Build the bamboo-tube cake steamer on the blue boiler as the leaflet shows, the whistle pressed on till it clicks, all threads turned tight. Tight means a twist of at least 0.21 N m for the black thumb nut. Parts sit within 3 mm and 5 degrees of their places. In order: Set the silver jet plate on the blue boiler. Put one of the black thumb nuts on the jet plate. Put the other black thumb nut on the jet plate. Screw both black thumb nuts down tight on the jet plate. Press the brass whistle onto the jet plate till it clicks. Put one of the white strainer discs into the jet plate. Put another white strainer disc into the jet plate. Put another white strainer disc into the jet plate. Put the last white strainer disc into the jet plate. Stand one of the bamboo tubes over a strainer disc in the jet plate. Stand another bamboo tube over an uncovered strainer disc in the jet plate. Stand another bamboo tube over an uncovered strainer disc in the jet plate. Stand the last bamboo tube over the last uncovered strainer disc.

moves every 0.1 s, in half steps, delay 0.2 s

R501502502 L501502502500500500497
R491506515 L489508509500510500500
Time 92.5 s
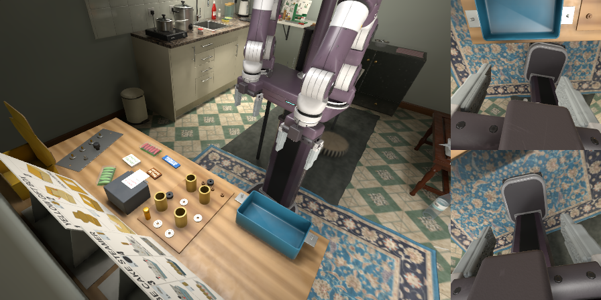C540 R531621460500600501434500575094e540505493 L558613379500600500434500575094e587508418

R474510535498504501496 L474518519500524500495
R454514559498506501500 L451532531498542501500
R437520581500508500497 L429544542498560501494
R427524595500508500500 L419550548500570500500
R425524599501508502497 L417554549500572500494
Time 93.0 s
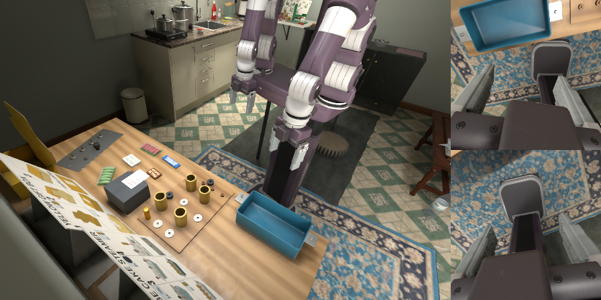C540 R524623468500600500436500577087e537504496 L550618383500600500454500589080e583510418

R425524599502510503500 L417554549501572502500
R426524600502510503500 L419554548501574502494
R427522599502510503500 L418554546499574503500
R426522597502510503496 L416554547499574503494
R436520587504508502500 L416554547499574503500
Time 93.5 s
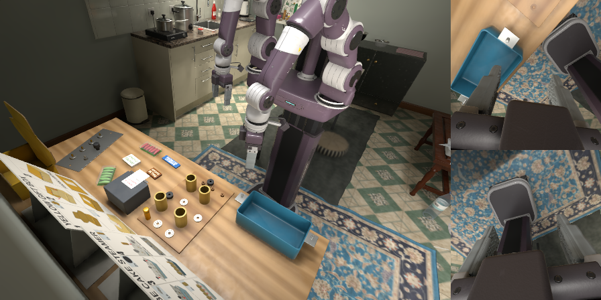C540 R501629497501600499444502583084e520507508 L525634397501600500529500596068e561523420

R452516567504506502500 L416554547501572502495
R473510540 L418554546501572502500
R492506517 L420554545501574502494
L420554545500574504500
L419554543500572504497
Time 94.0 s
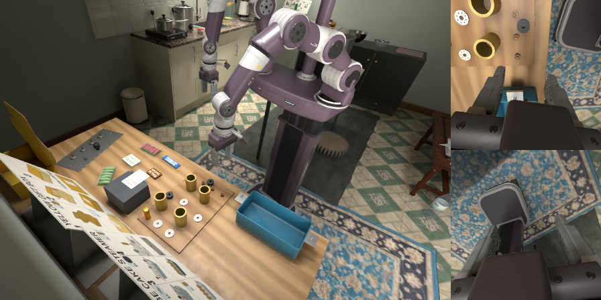C540 R490633511500600499447501585080e511510516 L502649411502600500584499555051e545541426

L430548539499562503500
L448536530499548503500
L469522519501530502500
L488508507
R503500498
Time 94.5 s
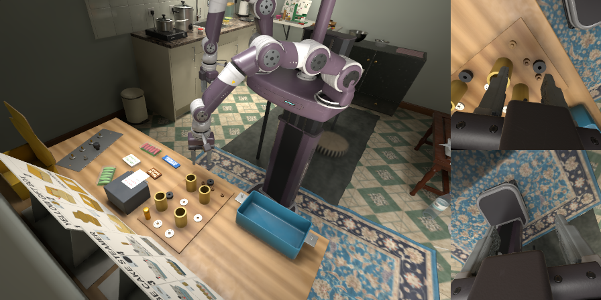C540 R490633511500600500447500585080e511510516 L485660420501600500600499507048e536558432

hold
hold
hold
R503502501 L502502499
R504504500 L503502498
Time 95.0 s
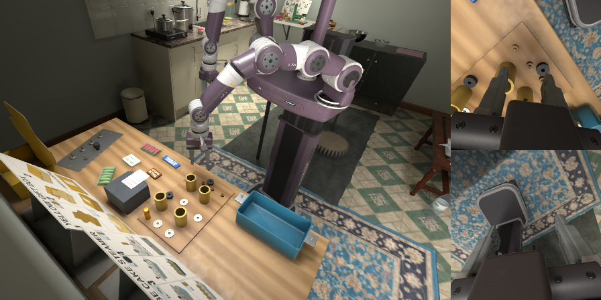C540 R490632511500600500447500585080e511510515 L485660420501600500600499506048e536558432

hold
hold
hold
hold
B505497497
B513493493
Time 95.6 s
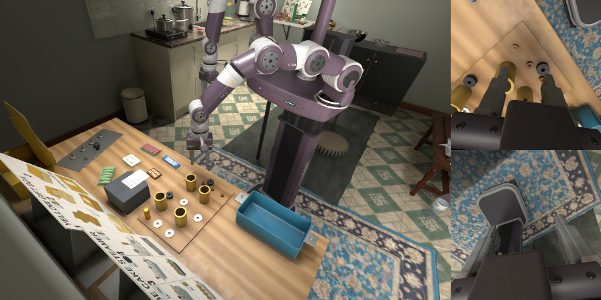C540 R490633511500600500447500585080e511511515 L485660420501600500600499506048e536558432

B521489488
L494506499500500500500 B528484484
B535480480
B542476476
B547472473
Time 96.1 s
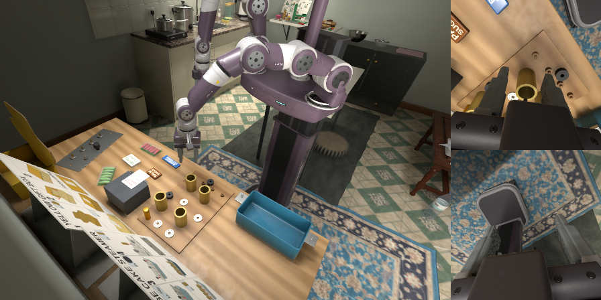C540 R480632513500600500451500587080e502511516 L471660422500600500600500502048e524558432

B552470470
B555468468
B557467467
B558466466
B559466465
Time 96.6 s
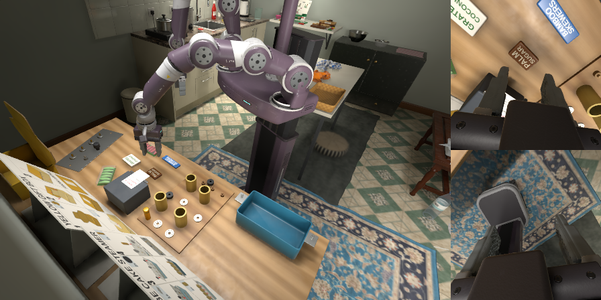C540 R450633520500600500461500592080e474511520 L431660430500600500600500491048e487558434

B557466466
R506500501 B555468468
B552470470
B547473472
B542476475
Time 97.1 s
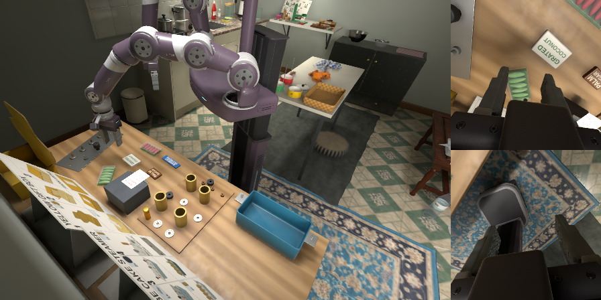C540 R415633533500600500474500597080e437510531 L384660447500600500597500477048e437558444

B536479479
B529484483
B521488488
B513492493
hold
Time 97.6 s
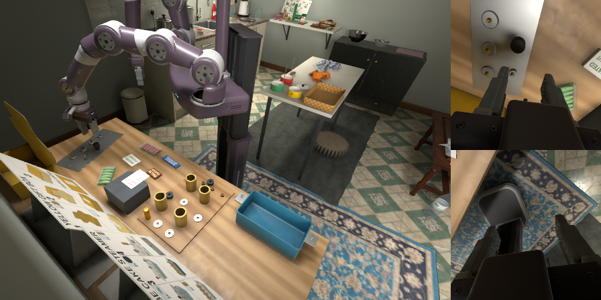C540 R399633542500600500481500598080e421510537 L361660458500600500595500470048e415557451

hold
hold
hold
hold
hold
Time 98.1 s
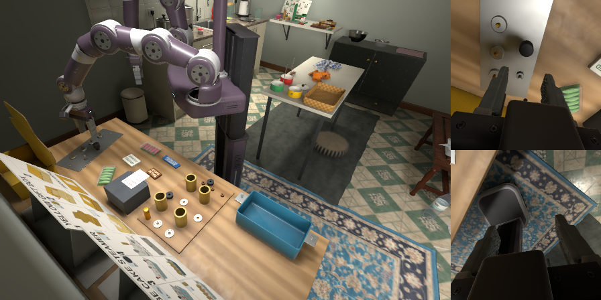C540 R398632543500600500482500598080e418510539 L359659459500600500595500470048e411557452

hold
hold
hold
R503498498 L506524506
R502498499 L507548512500502500500
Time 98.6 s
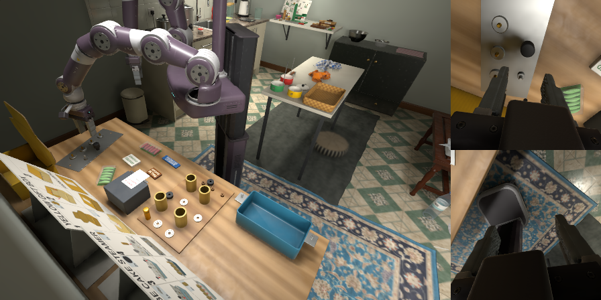C540 R397633543500600500482500598080e418510539 L359660459500600500595500470048e411558452

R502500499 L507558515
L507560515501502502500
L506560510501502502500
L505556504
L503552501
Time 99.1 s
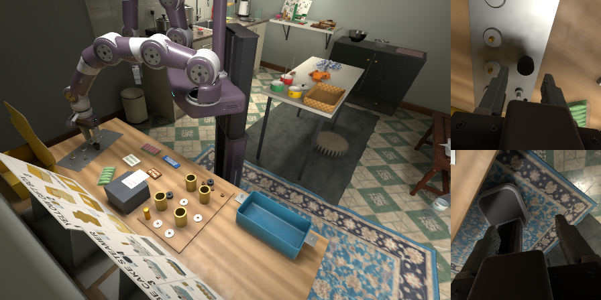C540 R397632543500600500482500598080e418510539 L360673463500600500595500468048e409567455

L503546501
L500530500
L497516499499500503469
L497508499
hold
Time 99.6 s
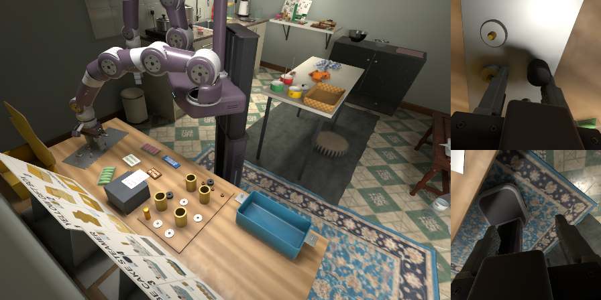C540 R397632543500600500482500598080e418510539 L361684463500600500595500468048e409579455

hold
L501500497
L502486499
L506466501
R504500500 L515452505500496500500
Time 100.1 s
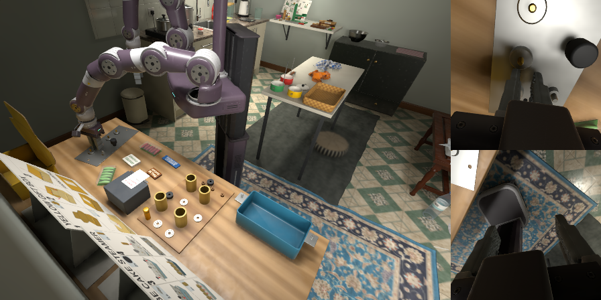C540 R397632543500600500482500598080e418510539 L360684463500600500595500468017e409580455

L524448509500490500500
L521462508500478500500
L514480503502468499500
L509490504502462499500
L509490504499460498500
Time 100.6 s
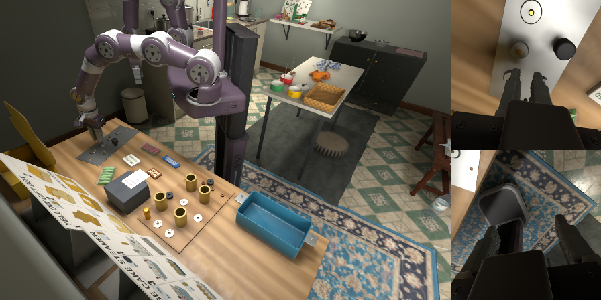C540 R397632543500600500482500598080e418510539 L364673465499600500598501480017e410566456

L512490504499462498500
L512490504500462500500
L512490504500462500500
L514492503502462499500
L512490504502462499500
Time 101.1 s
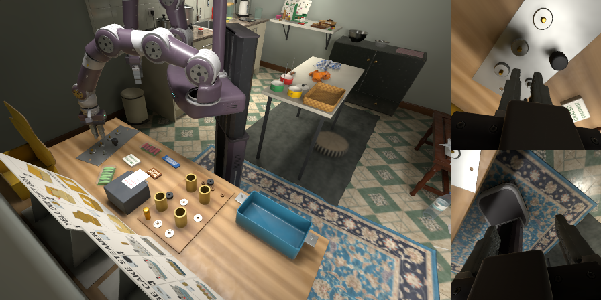C540 R397632543500600500482500598080e418510539 L366670467500600500599501517017e411561457

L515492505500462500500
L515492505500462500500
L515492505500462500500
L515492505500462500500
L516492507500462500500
